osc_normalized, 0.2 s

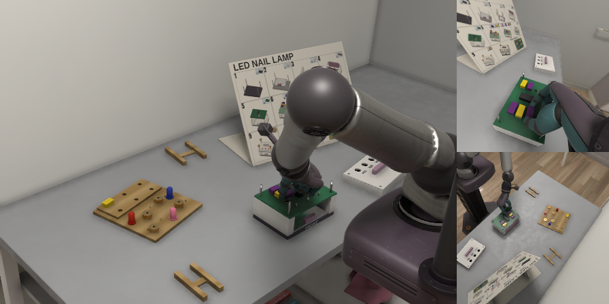R 411 -5 98, 40 -3 -91, -8 -100 0, 13, tips 15 27 125, 15 66 126, 7 44 65, -10 42 58, -22 41 53. Base. Camera -356 961 891, 62 -61 -49, -69 -73 3

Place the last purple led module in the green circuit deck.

[-0.001, 0.000, -0.035, 0.000, 0.000, 0.000, 1.00, 0.000, 0.000, 0.000, 0.000, 0.000, 0.000, 0.000, 0.000, 0.000, 0.000, 0.000, 0.000, 0.000, 0.000, 0.000, 0.000, 0.000, 0.000]
